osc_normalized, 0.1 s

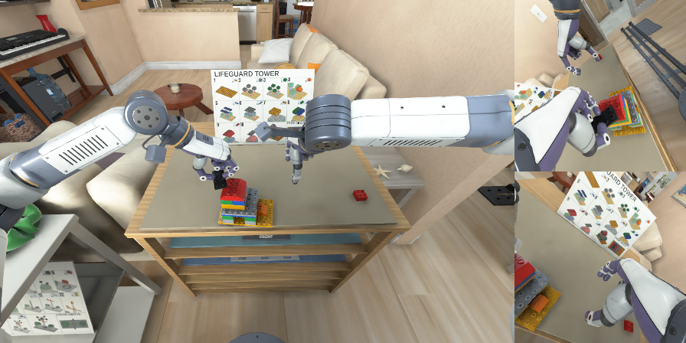R 505 -96 164, 0 0 -100, 100 0 0, 71, tips 16 4 124, 24 90 125, 6 90 125, -10 40 66, -21 39 59. L 476 100 152, 0 -2 -100, -23 97 -2, 7, tips 18 -31 107, 18 -62 108, 6 -43 68, -10 -41 60, -21 -40 54. Base. Head 0 45. Camera 131 0 522, 71 0 -71, 0 -100 0

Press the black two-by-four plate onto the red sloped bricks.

[0.000, 0.000, 0.000, 0.000, 0.000, 0.000, -0.47, 0.000, 0.000, 0.000, 0.000, 0.000, 0.000, 0.000, 0.000, 0.000, 0.000, 0.000, 0.000, 0.000, 0.000, 0.000, -0.014, -0.056, -0.005, 0.007, -0.001, -0.154, 0.93, 0.000, 0.000, 0.000, 0.000, 0.000, 0.000, 0.000, -0.006, -0.010, 0.000, 0.000, 0.000, 0.000, 0.000, 0.000, 0.000, 0.000, 0.000, 0.000, 0.000]
